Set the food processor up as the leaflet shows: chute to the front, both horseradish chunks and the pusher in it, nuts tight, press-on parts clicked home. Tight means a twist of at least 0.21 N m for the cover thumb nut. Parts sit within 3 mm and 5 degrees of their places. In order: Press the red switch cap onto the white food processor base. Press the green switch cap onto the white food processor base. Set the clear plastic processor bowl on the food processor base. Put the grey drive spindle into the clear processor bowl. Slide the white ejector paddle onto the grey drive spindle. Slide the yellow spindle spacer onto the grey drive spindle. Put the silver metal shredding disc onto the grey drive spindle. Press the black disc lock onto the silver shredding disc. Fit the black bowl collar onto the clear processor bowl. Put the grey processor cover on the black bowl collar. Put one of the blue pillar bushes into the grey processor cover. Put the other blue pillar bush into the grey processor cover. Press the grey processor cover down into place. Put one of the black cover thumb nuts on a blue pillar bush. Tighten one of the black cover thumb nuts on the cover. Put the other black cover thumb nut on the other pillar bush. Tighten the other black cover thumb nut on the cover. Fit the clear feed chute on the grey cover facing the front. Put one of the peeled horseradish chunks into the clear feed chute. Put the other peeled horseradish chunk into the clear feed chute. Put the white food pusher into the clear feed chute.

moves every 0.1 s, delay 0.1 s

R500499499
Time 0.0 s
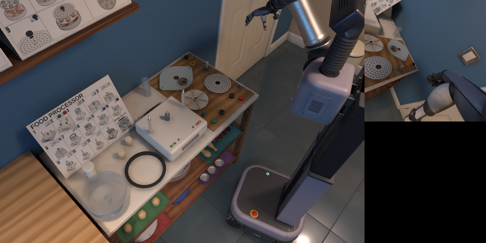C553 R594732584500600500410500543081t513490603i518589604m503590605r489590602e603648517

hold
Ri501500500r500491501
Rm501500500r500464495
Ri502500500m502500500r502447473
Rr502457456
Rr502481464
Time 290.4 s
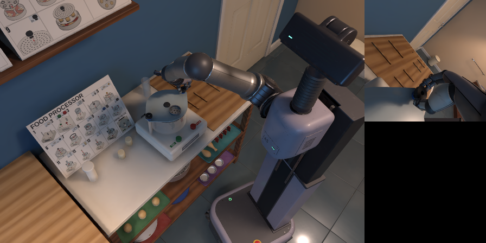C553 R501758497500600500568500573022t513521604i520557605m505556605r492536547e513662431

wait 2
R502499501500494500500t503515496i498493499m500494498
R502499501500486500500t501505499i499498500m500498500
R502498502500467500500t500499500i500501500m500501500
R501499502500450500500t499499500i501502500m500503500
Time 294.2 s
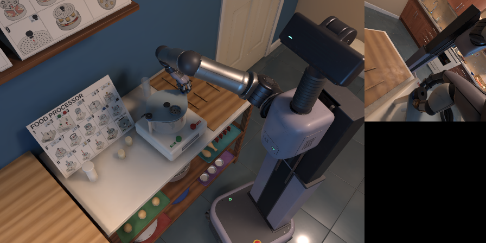C553 R501757497501600500582500443024t512520605i521556606m505557606r492534556e507676451

R500500499500529500500t501508498i499500499m500499498r500500499
R500500499500543501500t502516495i498496498m500495497r500500497
R500499499500556500500t502513497i499495499m500496498
R501499499500564500500t502513496i499494498m500495498
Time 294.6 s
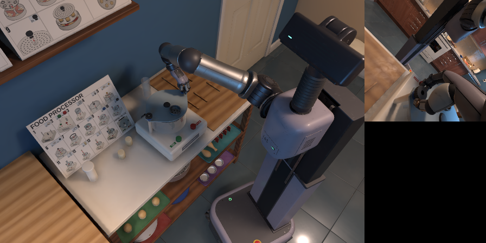C553 R500758497500600500545500411023t512522604i520558605m505557605r492534553e508676456

R501499499499568500500t503514496i499493498m499494498r500500498e511488519
R501499499499570501500t503516495i499492498r500500498
R501499499499571501500r500500498
R501498499500571500500t503519495i499490498m500492498r500500498
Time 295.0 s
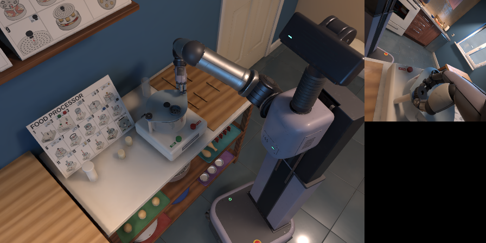C553 R501758497500600500481500402023t512521604i520557605m505556604r492534551e511672461

R500498499500571500500r500500498
R500499499500571500500
R501499499500570501500t504519494r500501498e507478483
R501499500500570501500
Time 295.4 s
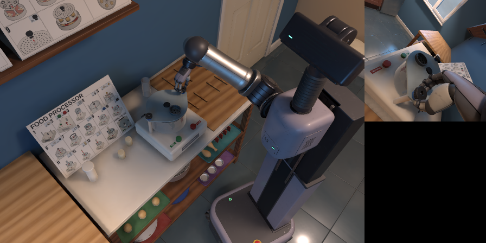C553 R500758497500600500418500443022t511521604i520556605m505555605r492534549e513666457

R501499500500571500500
R501499499500571500500
R501499499500571500500r500501499
R501499499500570500500
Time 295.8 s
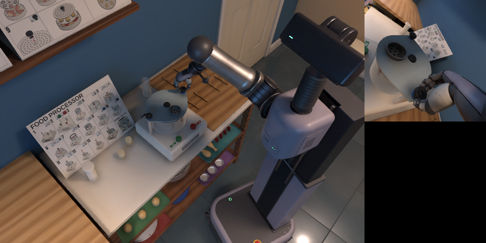C553 R500758497500600500403500525022t512521604i520556605m505555605r492536547e515660447

R501499499500570500500
R501499499500571500500
R501499498500571500500
R501499498500571500500
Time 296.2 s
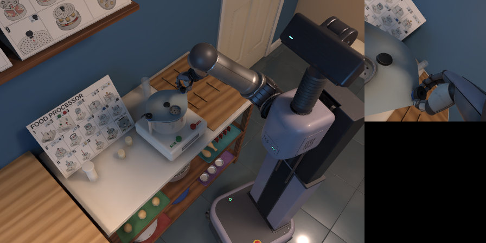C553 R501758498500600500440500580022t512520604i520556605m505555605r492536547e517657434

R501499498500571500500
R501499498500571500500
R500499498500571500500e492511495
R500499497500570499500
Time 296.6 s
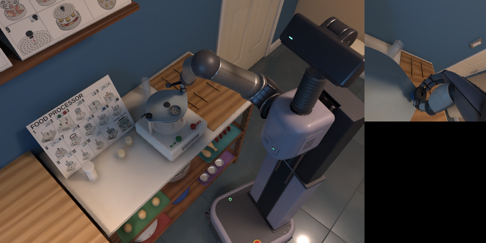C553 R501758498500600500513500599022t511520604i520555605m505554605r492536547e517658428

R500499497500567499500
R500499497500549499500
Rt505521494i499493498m500495498
hold
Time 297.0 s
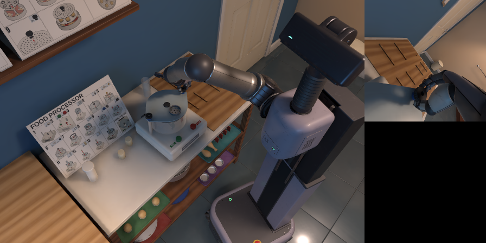C553 R501758497500600500566500575022t511521604i520556605m505555605r492536547e513663430

R500499499500504500500
Ri498491497m500493497
hold
R501499500500499500500t503514496i499492498m500494498
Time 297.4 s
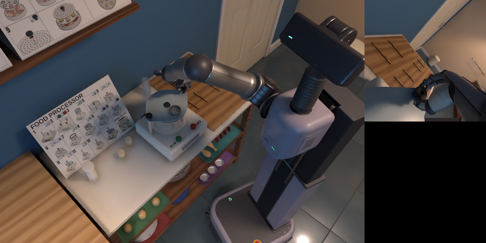C553 R501758497500600500569500573022t512522604i520557605m505556605r492536547e513663431

R501499500500494500500t501505499i500497500m500498500
R501499500500486500500t500499500i501501500m500501500
R501499500500468500500t500498500i500502500m500502500
R500499500500450500500t500497500i500503500m500504500
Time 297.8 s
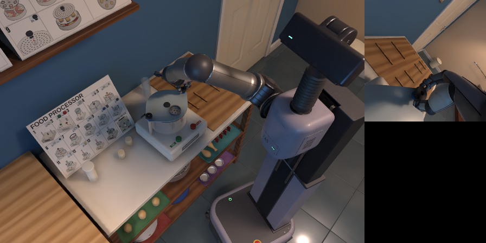C553 R501758497500600500558500581026t512519604i520558605m505557605r492536547e514662429

R501499500500437500500t500497500i500504500m500505500
R501498499500430500500t500496500i500504500m500505500r500499504
R501499499500428500500m500503500e506490506
R500499498500427500500t500499500r500499505
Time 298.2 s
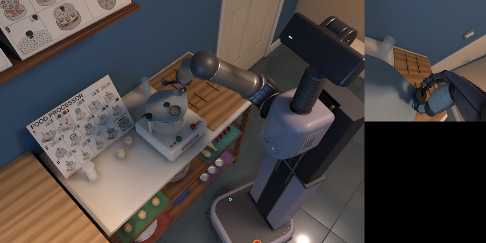C553 R501757498501600501480499598036t512514604i520563605m505563605r492535550e517657428

R500500497500427500500r500499505
R500500496499427500500t500501500
R501500497499427501500
R501499497499427501500r500500501
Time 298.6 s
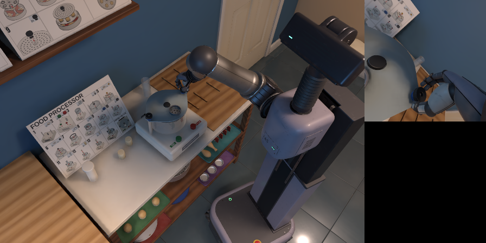C553 R500758497501600500416501554035t512515604i520563605m505563605r492534555e516658437

R501499498500427501500
R502499499500428501500
R502499499500428500500
R502499499500428500500
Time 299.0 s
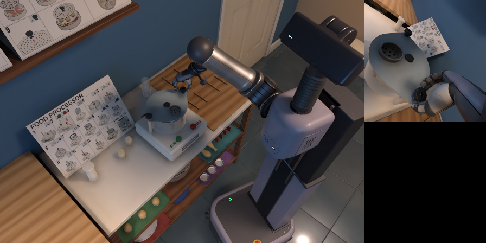C553 R500758497500600501401500488035t512515604i520563605m505563605r492534555e514661452

R502499499499427500500
R502500499499427500500
R502500500500427499500
R502499500500428499500
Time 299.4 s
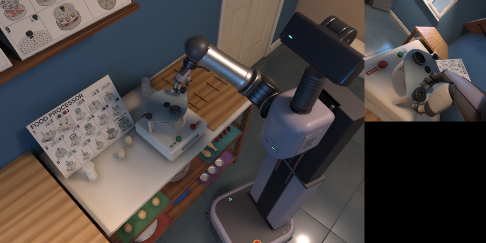C553 R500758497499600500440500420035t512515604i520563605m505563605r492534555e513669460

R502499499500428499500
R502499499500428500500
R502499499500428500500e492514493
R501499499500428500500
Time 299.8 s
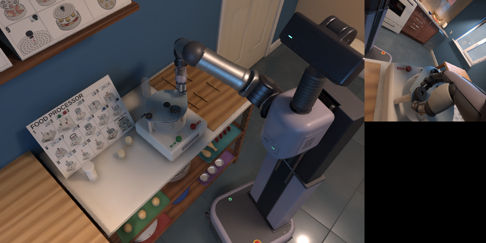C553 R501758497500600500515500401035t512515604i520563605m505563605r492534555e510675459

R501499499500428499500
R501499499500431499500
R500499499500449499500
hold
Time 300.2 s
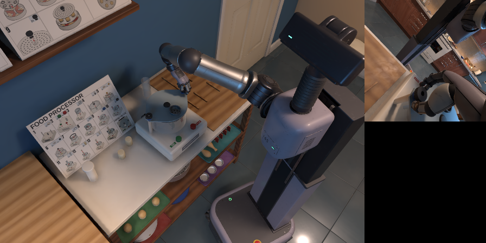C553 R501758497500600500577500437035t512515604i520563605m505563605r492534555e507677452

hold
R501499500500496500500
hold
hold
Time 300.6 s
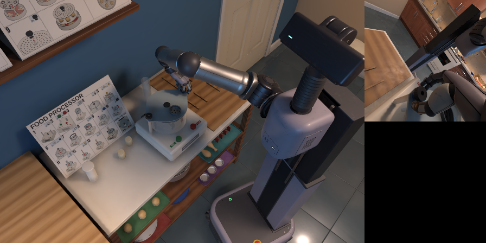C553 R501758497500600500584500445035t512515604i520563605m505563605r492534555e507677450

R501499499500504500500t500504500i500495500m500496500
R501499499500509500500t500512500i500488500m500488500
R501499499500519500500t500512500i500488500
R501499499500529500500t500502499i499499499m500500499
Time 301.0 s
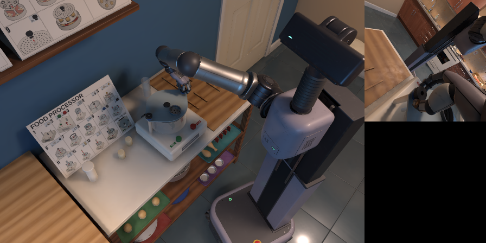C553 R501758497501600500579499438024t512520605i521556606m505556606r492534555e507677451

R500500500500543501500t502509497i498498498m500500498r500500499
R500500500500556501500t503517495i498494497m500496497r500500497e509494526
R501499500500564500500m500494498
R501499499499568500500t504517495i499491498m499493498
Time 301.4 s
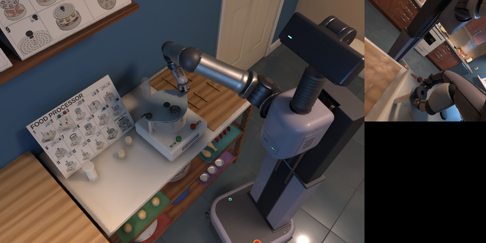C553 R500758497500600500536500407023t511522604i520557605m506557604r492534553e509676458

R501499499499569500500t504515496i499492498m499495498r500500498
R501499499499570500500t504517495i499491498m500494498r500500498
R501499499500571500500i499492498r500500498e509480500
R501498499500571500500r500500498
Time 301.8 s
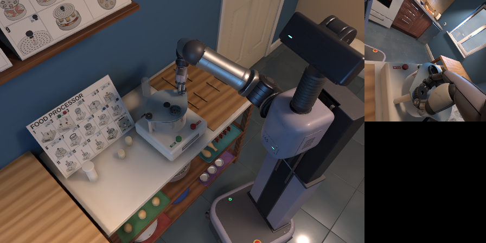C553 R500758497500600500454500411022t511521604i520557605m505556604r492534550e512671460

R501498499500571501500r500500498
R501498499500570501500
R501499499500570500500
R501499499500570500500t504517495r500501499
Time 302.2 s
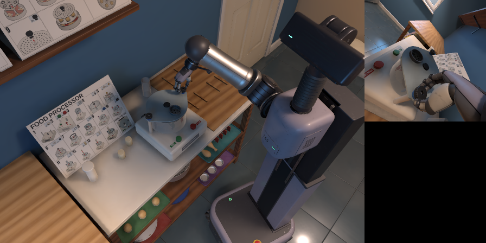C553 R500758497500600500405500468022t512521604i520557605m506556604r492534549e514664456

R501498499500571500500
R501498499500571500500
R501499498500571500500
R501499498500570500500m499495498r499501499
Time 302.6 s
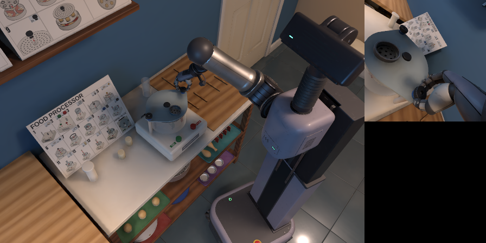C553 R501758498500600500410500543022t512521604i520557605m506555604r492535548e515659444

R501499498500570500500
R501499498500570500500
R500499498501571500500
R500499498501571500500
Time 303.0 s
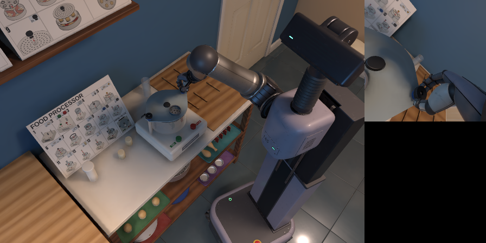C553 R501758498500600500465500594022t512520604i520556605m505555604r491536547e517657431

R500499498500571500500
R500499498500571500500t504519494m500497499
R500499498499570500500e490514505
R500499498499567499500
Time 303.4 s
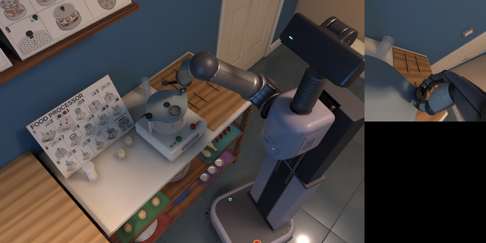C553 R501758497499600500532500595022t511520604i520556605m505555604r491536547e515660428

R500499498499549499500
R500499498500528499500
Rt505518495
Rm500495498
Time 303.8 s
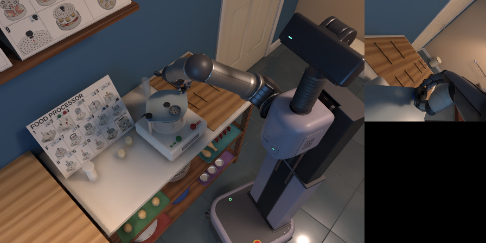C553 R501758497500600500568500573022t512522604i520557605m505556604r491536547e513663431

hold
Rt504514496i499493498m500497499
R500499500500499500500t503508498i499496499m500499500
R500499500500494500500t501503500i500498500m500499500
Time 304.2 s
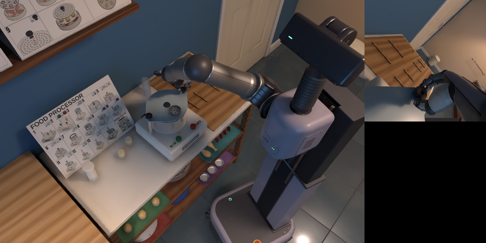C553 R501758497500600500568500573023t512522604i520558605m505556605r491536547e513663431

R501499500500486500500t500499500i500501500m500501500
R501499501500468500500t500498500i500502500m500502500
R501499501500450500500t500497500i500503500m500503500
R501499500500437500500t500497500i500504500m500504500
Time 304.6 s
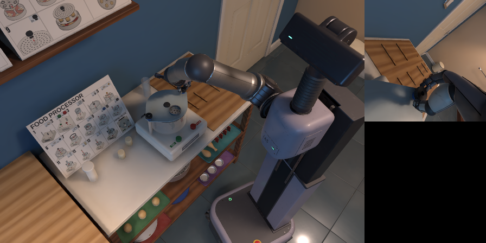C553 R501758498500600500545500589029t512518604i520560605m505559605r491536547e515661429

R501498499500430500500
R501498498500428500500t500499500i500501500e506490506
R501499498500427500500
R500500497500427500500t499500499
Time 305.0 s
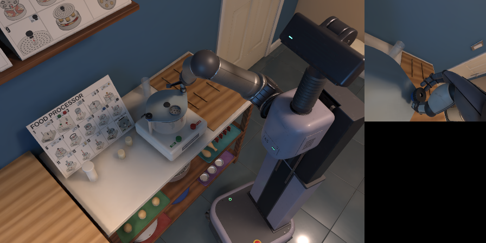C553 R500758498501600501461500592034t512515604i520562605m505562605r491536547e517657429

R501500497499427500500
R501500497500427500500
R501499497499427501500t500501500
R501499498499427501500t501500501r500499503
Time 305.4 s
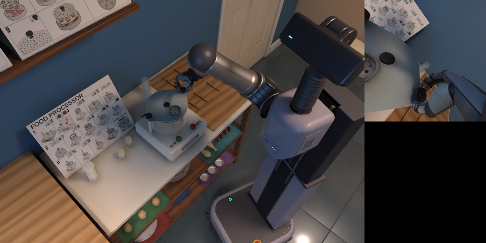C553 R500758497500600501407500536034t512516604i520562605m505562605r491536547e515658441

R502499499499428501500i500501500m500501500r500499504
R503499499500428500500r500499504
R503500500500427500500r501499503
R502499500500427500500r501499503
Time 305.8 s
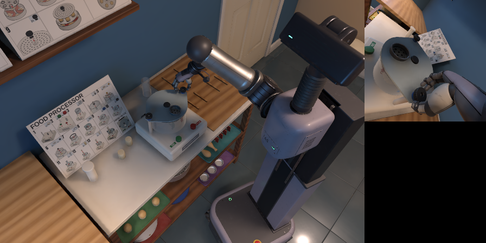C553 R500758497500600501405500468035t513515604i520563605m505562605r491534551e514663454

R502500499500427500500r500499503
R502499499500428500500
R502499499500428499500r500500502
R502499499500428499500
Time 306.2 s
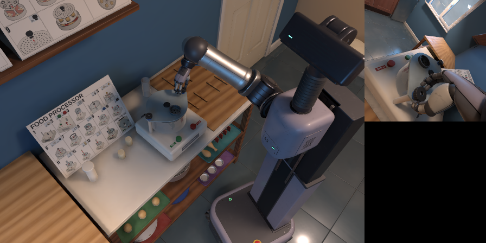C553 R500758497499600500466500406035t513515604i520563605m505562605r491534555e512670460

R502499499500428499500
R502500499500428499500e491516493
R501499499500428499500
R501499499500427500500
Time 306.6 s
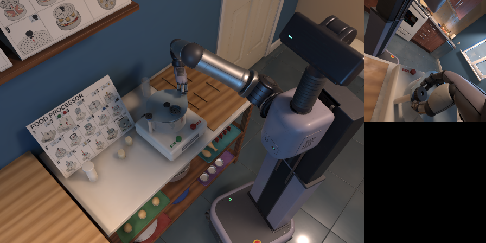C553 R501758497500600500534500406035t513515604i520563605m505562605r492534555e509676458

R500499499500431500500
R500499499499449499500
hold
R501499500500488499500
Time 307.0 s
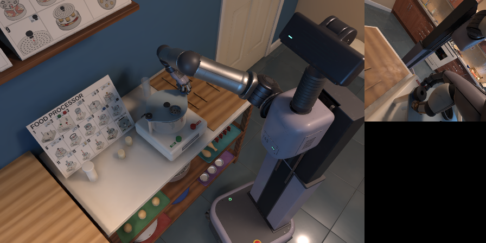C553 R501758497500600500582499442035t513515604i520563605m505562605r492534555e507677451

hold
hold
hold
hold
hold
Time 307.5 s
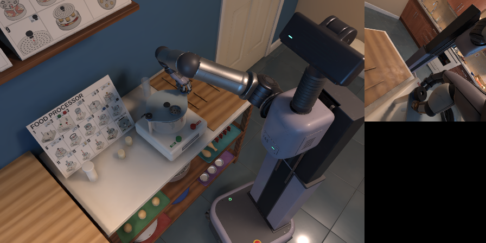C553 R501758497501600500584499445035t513515604i520563605m505562605r492534555e506678450

hold
R501499498
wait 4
R501500501500504500500t500508500i500492500m501493500
R501500501500509500500t500512500i500488500m501489500
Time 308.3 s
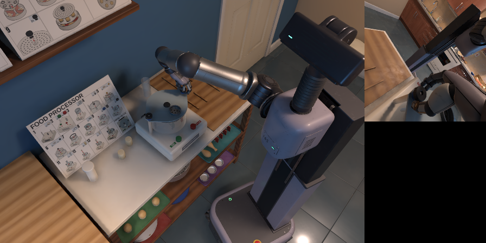C553 R501758497501600500583499444032t513517604i520561605m505561605r492534555e506677450

R501500502500518500500t500509500i500491500m500492500
R501499501500528501500t501504499i499500499m500502500
R500500501500541501500t503512496i499497498m500499498r500500498
R500500500500551500500t504519494i498493497m500495497e509494525
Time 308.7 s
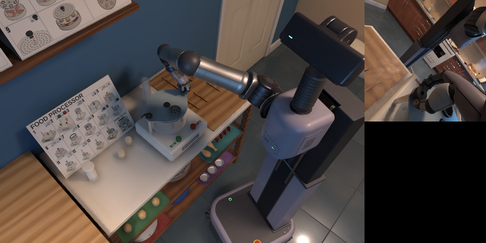C553 R500758497500600500566500425024t511521604i520558605m505558605r492534555e507678454

R501499500500558500500t504517495m499493497r500500497
R501499499500561500500t504518495i498488497m499490497
R501499499499562500500t503515496i499489498m500492498r500500498
R501499499499563500500t503517495i499489497m500492498r500500498
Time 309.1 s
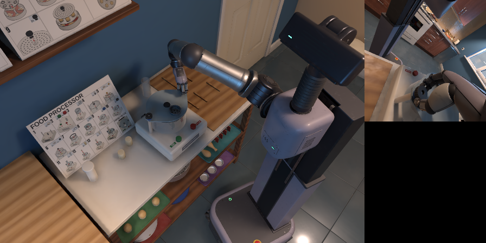C553 R500758497500600500507500400022t512522604i520558605m505556605r492534552e510675460

R500499500499562501500t503519494i499489497r500500498
R500499500500562500500r500500498
R500498500500562500500t504519494r500500498
R500499500500561500500
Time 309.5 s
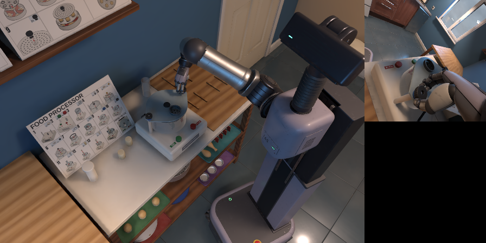C553 R500758497500600500443500418022t512522604i520557605m505556605r492534549e512670460

R501499500500555500500e506482489
R501499500500548501500m500493497r500501499
R501498500500542500500
R501499499500539500500
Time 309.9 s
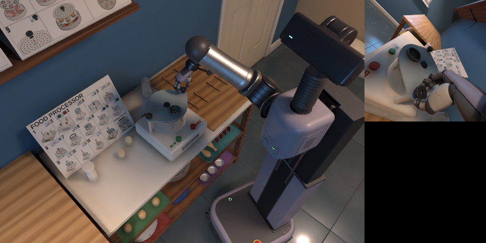C553 R501758497500600500408500461022t512522604i520557605m505556605r492535548e514665456

R500499499500538500500t503513496i498492498m500496498r500501499
R500499499500538500500
R500499499500538500500t503515496r500501499
R501499499500538500500t502515496i499493498
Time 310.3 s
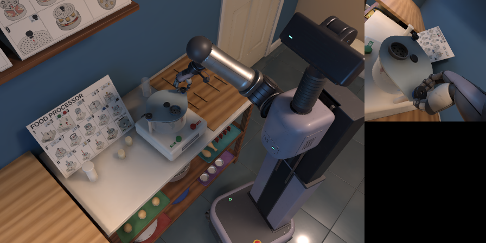C553 R501758497500600500400500507023t512521604i520557605m505556604r492536547e514661450

R501498499500537500500t503517496i499492498m500495499
R500498499500537500500t503518495i499491498m499494498
R500498500501538500500t504516496i499492498m499495498
R500499499501538500500i499493498
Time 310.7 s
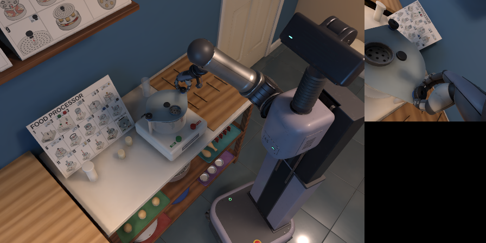C553 R501758497500600500409500542022t511521604i520557605m505555604r492536547e515659443

R500499499501538500500t505518495i499492498m500495498
R500499499500538500500t505520494i498491497m500494498
R500499499500538500500t506521494
R500499499500538500500
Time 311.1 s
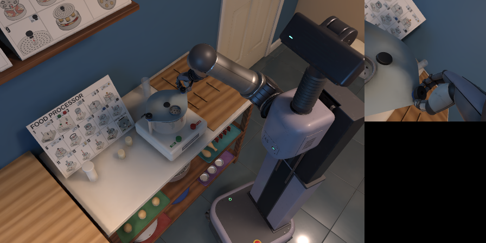C553 R501758498500600500434500575021t510521604i520556605m505555604r492536547e516657435

R500499499500538500500t508520494
R499499499500536500500
R499499499500530500500
R499499499500523500500
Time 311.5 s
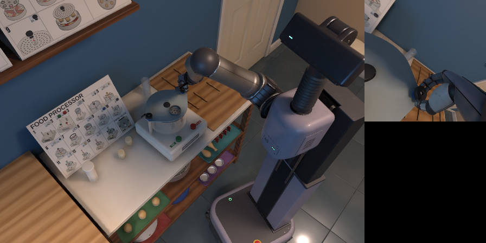C553 R501758497500600500467500595021t508522604i520556605m505555604r492536547e517657430

R499499499500517500500t511520494i498491498
R501499499500498500500
Rt513520494
hold
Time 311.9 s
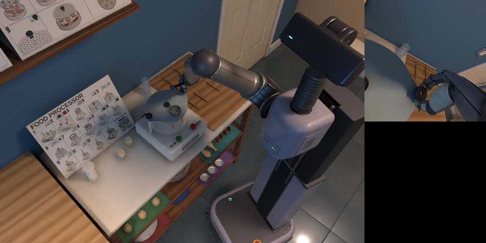C553 R501758497500600500473500596021t509522604i520557605m505555604r492536547e517657429

Ri498489497
hold
R499500500500501500500t512522492i498487496m500493497
R499499500500506500500t512531486i497483494m500489495
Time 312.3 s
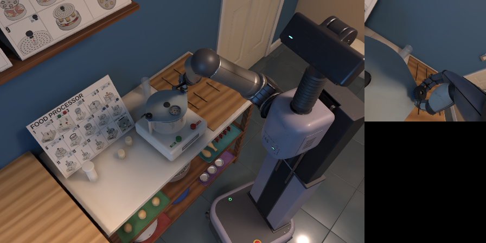C553 R501758497500600500471500596021t509522604i520557605m505555604r492536547e517657430

R499499500500511500500t513532485i497482493m500488495
R498499500500515500500
R497499500500517500500
R497499499500518500500
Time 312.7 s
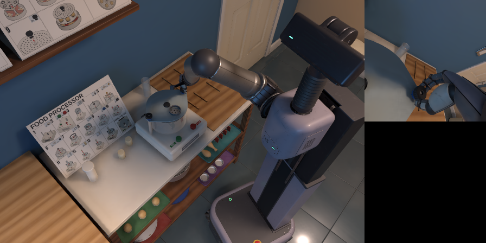C553 R501758497500600500484500599020t509522604i520556605m505554604r492536547e517657429

R497499500500518500500
R497499500500514500500t515533485i497483494
hold
hold
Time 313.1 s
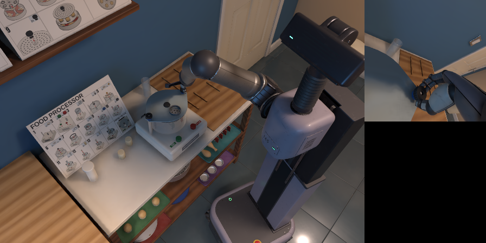C553 R501758497501600500499500600020t507523604i520556605m506554604r492536547e517658428

Rt517533484
hold
hold
R499500499500500500500
Rt517533484m499490496
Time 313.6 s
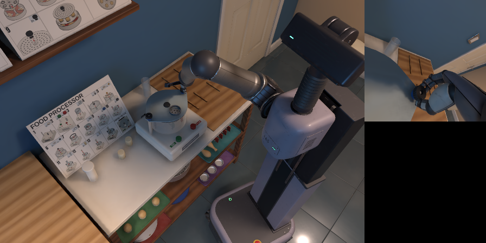C553 R502758497501600500500500600019t509523604i520556605m506553604r492536547e517658428

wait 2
Ri497481493m500495498
hold
R495499500500499501500t509519494i498489497m500497499
R493499500500496501500t501502500i500499500m500499500
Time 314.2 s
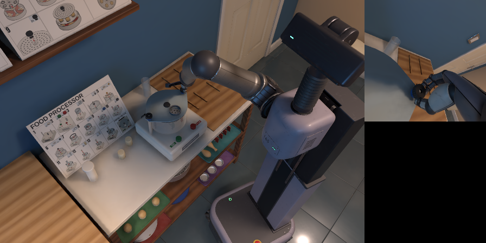C553 R502758497501600499500501600017t511524604i519557605m505550603r492536547e517658428

R492498500500493501500t500499500i501501500m500501500
R493498499500491501500t501498500i501503500m500502500
R494499499501487501500t502498500i500504500m500504500
R494499499501482501500t503494500i500507500m500509501r500499502
